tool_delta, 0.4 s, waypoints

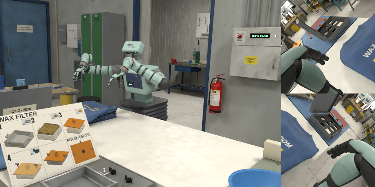R -478 326 2174, 2 99 -10, -54 -7 -84, 81, tips 13 -8 104, 18 86 105, 4 87 105. L -175 326 1904, -10 99 1, 77 7 64, 81, tips 12 8 104, 18 -87 105, 3 -86 105. Base. Camera 1386, 1 19 98, 100 -3 0

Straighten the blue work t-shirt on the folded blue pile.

R481536543481500479494t500504501i500497500m500497500 L482463544520500522493t500496501i499502501m500503500 B500500500
